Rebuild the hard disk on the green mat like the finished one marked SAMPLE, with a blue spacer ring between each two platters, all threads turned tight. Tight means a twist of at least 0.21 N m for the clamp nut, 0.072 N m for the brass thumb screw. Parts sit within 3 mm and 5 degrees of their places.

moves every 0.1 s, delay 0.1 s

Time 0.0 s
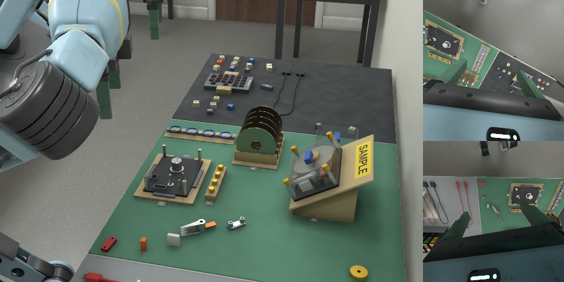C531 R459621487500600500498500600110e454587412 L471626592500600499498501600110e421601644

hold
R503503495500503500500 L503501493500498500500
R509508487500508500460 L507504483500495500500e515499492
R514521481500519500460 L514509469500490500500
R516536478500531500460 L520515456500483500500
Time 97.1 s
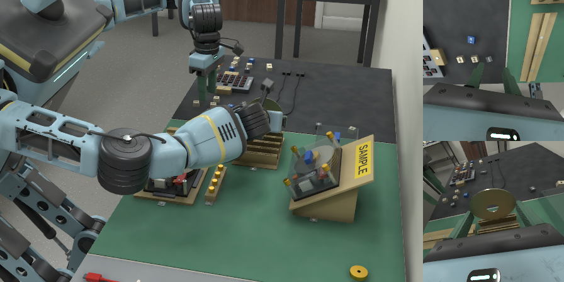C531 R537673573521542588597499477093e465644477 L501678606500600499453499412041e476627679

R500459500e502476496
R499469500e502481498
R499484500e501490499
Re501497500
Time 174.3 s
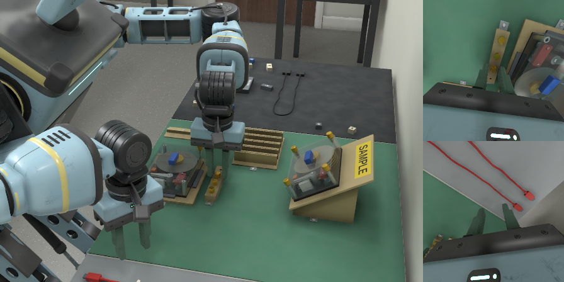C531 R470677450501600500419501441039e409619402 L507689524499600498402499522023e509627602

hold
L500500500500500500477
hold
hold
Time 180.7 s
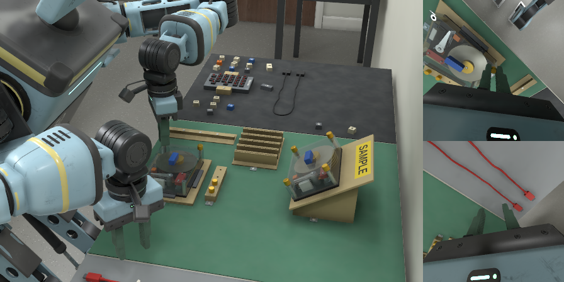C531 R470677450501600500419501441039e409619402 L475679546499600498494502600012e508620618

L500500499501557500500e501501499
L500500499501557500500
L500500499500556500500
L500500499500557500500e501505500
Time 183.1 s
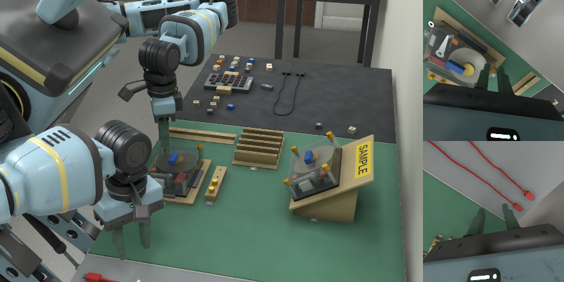C531 R470677450501600500419501441039e409619402 L475679546499600498461501592019e508619617

L500500500500441500500e500495501
L500500500500441500500
L500500500500441500500
L500500500499441500500e499495502
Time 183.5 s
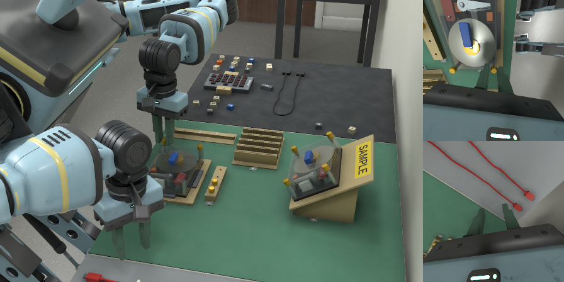C531 R470677450501600500419501441039e409619402 L475679546499600498404499527019e508617617

L500500500499441500500
L500500500500442500500
L500500500501442500500e499493497
L500500500500442500500
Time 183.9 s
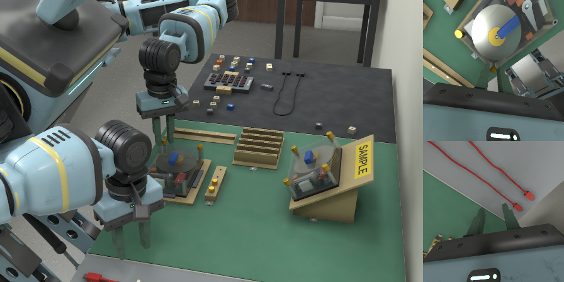C531 R470677450501600500419501441039e409619402 L475680546499600498419498442019e507615617

L500500500500441500500
L500500500500441500500e499493500
L500500500500442500500
L500500500500441500500
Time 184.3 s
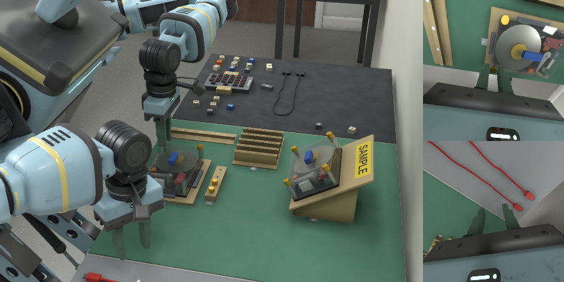C531 R470677450501600500419501441039e409619402 L475679546499600498494498400019e507612617

L500500500500441500500e498491499
L500500500500449500481
L500500500500491500500
L500500500500536500500
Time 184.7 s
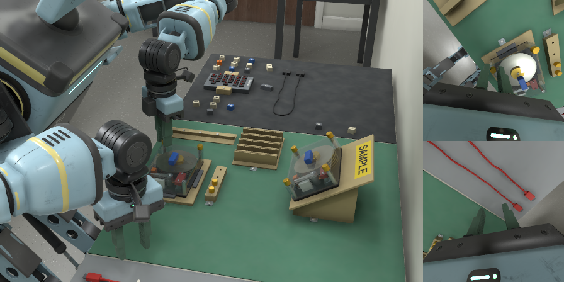C531 R470677450501600500419501441039e409619402 L475680546499600498563499423012e506610617

L500500500500555500500
L500500500500558500500e501505501
L500500500500558500500
L500500500500557500500
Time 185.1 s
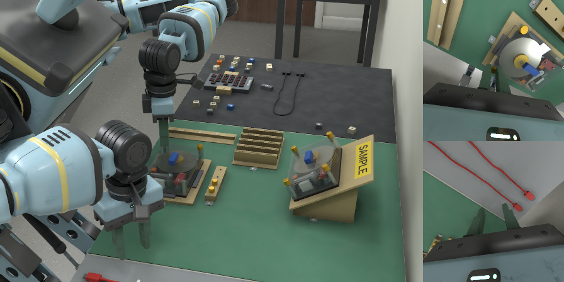C531 R470677450501600500419501441039e409619402 L475680546499600498488498401012e507613617

L500500500500556500500e501504501
L500500500500556500500
L500500500500557500500
L500500500500556500500e501505501
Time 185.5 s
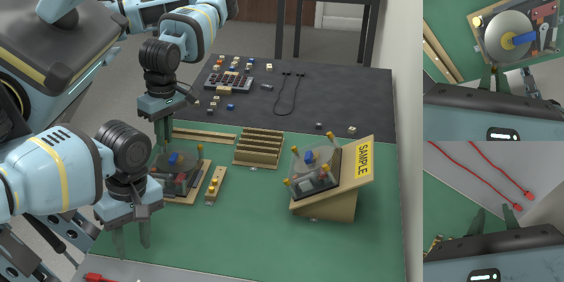C531 R470677450501600500419501441039e409619402 L475680546499600498417498445012e508616617

L500500500500555500500
L500500500500556500500e501504500
L500500500500556500500
L500500500500556500500e500502499
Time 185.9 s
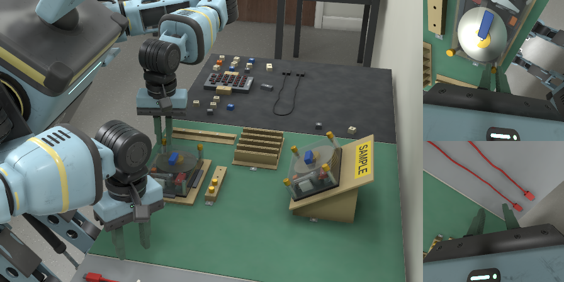C531 R470677450501600500419501441039e409619402 L475680546499600498403499526012e508618617

L500500500500556500500
L500500500500556500500
L500500500500556500500e501505501
L500500500500557500500
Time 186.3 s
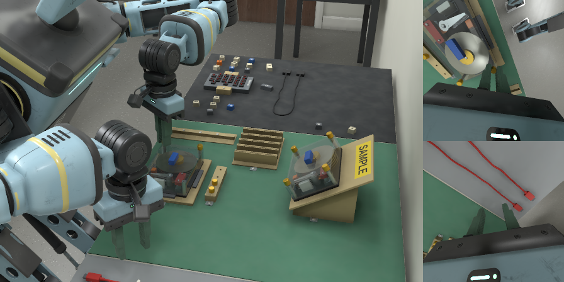C531 R470677450501600500419501441039e409619402 L475680546499600498456501590012e508620617

L500500500500557500500e500501500
L500500500500556500500
L500500500500556500500
L500500500500556500500
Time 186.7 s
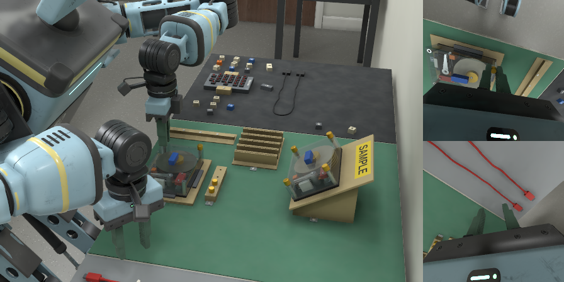C531 R470677450501600500419501441039e409619402 L475680546499600498539502592012e508621617

L500500499500556500500e500502498
L500500499500556500500
L500500499500556500500
L500500500500556500500e500501500
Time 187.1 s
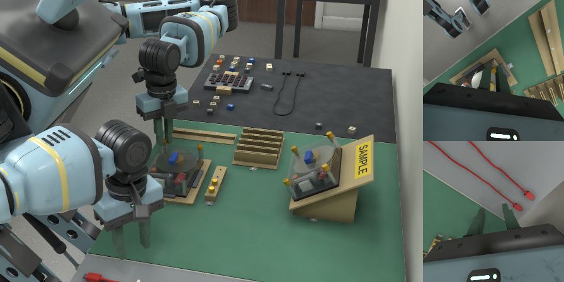C531 R470677450501600500419501441039e409619402 L475680546499600498595502531012e508623617

L500500499500553500500
L500500499500534500500
L500500499500513500500
hold
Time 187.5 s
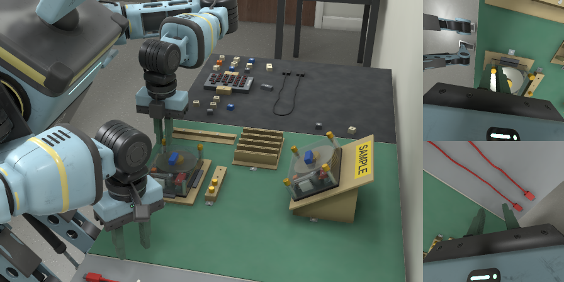C531 R470677450501600500419501441039e409619402 L475680546499600499595501469012e508624617

hold
L500500499500476500510
L500500499500453500508
L500500500500445500500e499495499
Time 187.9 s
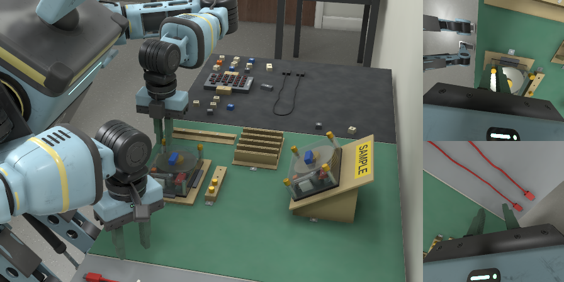C531 R470677450501600500419501441039e409619402 L475680546499600499600501492021e508624617

L500500500500445500500
L500499500500445500500
L500500500500445500500e500496502
L500500500500446500500
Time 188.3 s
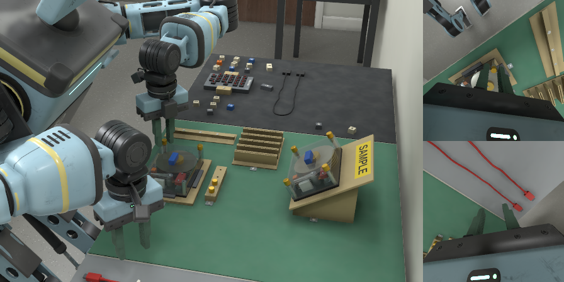C531 R470677450501600500419501441039e409619402 L475680546498600498573502569020e508622617

L500500500500446500500
L500500500500446500500e499494500
L500500500500445499500
L500500500500445499500
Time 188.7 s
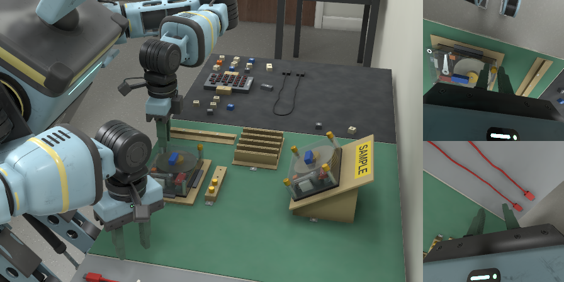C531 R470677450501600500419501441039e409619402 L475680546499600498498502600020e508619617

L500500500500446500500
L500500500499445500500e499494501
L500500500499445500500
L500500501500445500500
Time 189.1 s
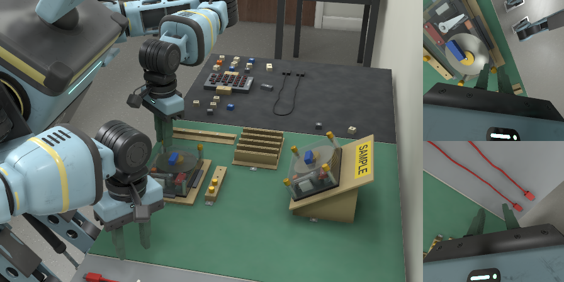C531 R470677450501600500419501441039e409619402 L475680546499600498424501565020e508618617

L500500501500445500500
L500500500500446500500e499494501
L500500500500445500500
L500500500500445500500
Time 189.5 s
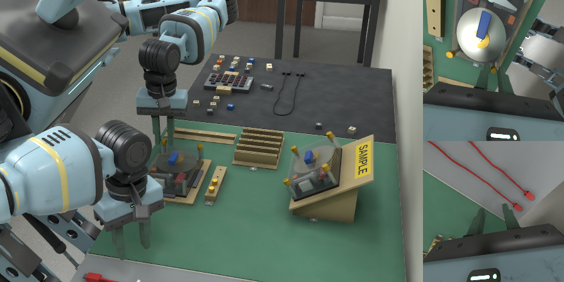C531 R470677450501600500419501441039e409619402 L475680546499600498401499489020e508616617

L500500500500445500500e499495499
L500500500500446500500
L500500500500445500500
L500499500500445500500e499494500
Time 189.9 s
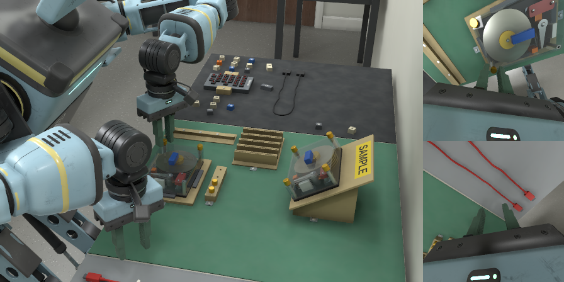C531 R470677450501600500419501441039e409619402 L475680546499600498442498419020e507615617

L500500500500445500500
L500500500500446500500
L500500500500446500500e498492498
L500500500500445500500
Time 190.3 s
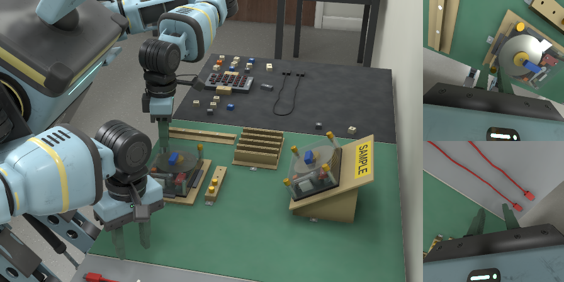C531 R470677450501600500419501441039e409619402 L475680546499600498521498402020e507612617

L500500500500453500480
L500500500500493500500
L500500500500536500500e501503501
L500500500500554500500
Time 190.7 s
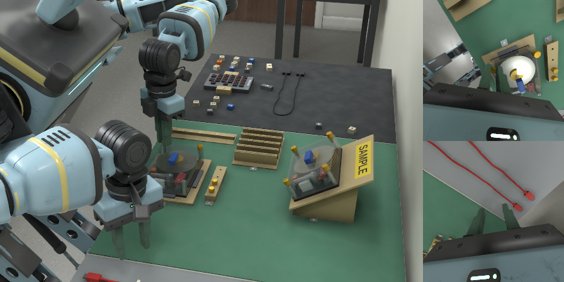C531 R470677450501600500419501441039e409619402 L475680546499600498552499415012e507611617

L500500500500557500500
L500500500500556500500e501505501
L500500500500556500500
L500500500500557500500e500503499
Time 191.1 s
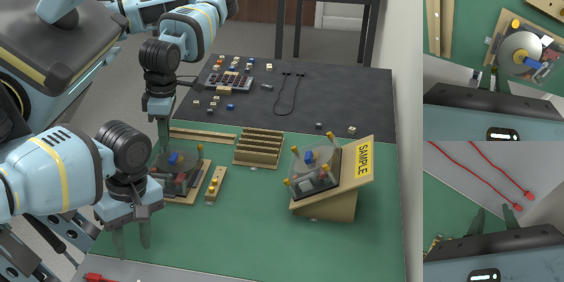C531 R470677450501600500419501441039e409619402 L475680546499600498470498405012e507614617

L500500500500556500500
L500500500500556500500
L500500500500556500500e501505501
L500500500500556500500
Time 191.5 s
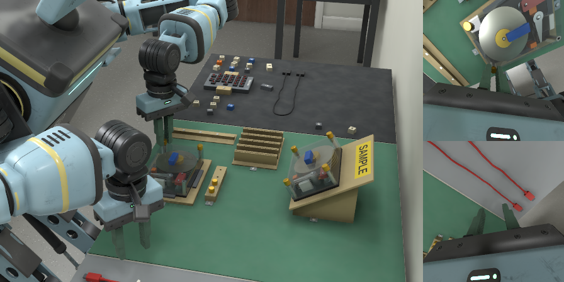C531 R470677450501600500419501441039e409619402 L475680546499600498408498460012e508616617

L500500500500556500500e501503500
L500500500500556500500
L500500500500556500500
L500500500500556500500e500504499
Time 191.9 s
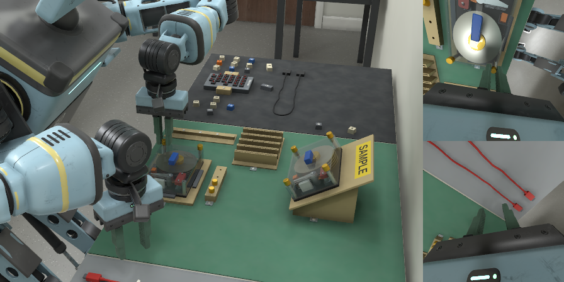C531 R470677450501600500419501441039e409619402 L475680546499600498410500543012e508619617

L500500500500556500500
L500500500500557500500
L500500500500556500500e500502499
L500500500500556500500
